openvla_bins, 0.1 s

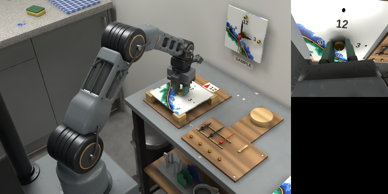R 139 -28 1341, 6 77 64, 79 35 -50, 31. Camera 1747, -6 -77 -63

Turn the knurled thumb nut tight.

128 128 128 125 93 99 85
